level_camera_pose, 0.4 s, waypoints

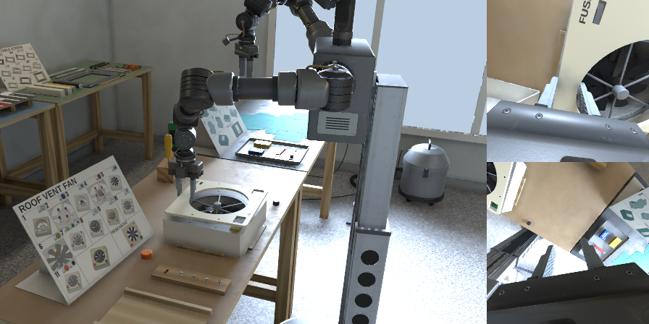R 22 422 1976, 0 100 0, -48 0 88, 48. L -174 759 1562, 1 100 -1, 96 -1 -30, 37. Base. Camera 878, 1 38 93, 100 -3 0
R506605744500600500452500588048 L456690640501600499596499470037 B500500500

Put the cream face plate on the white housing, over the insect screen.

R506606744500600500451500587048 L455691641500600498595499468028
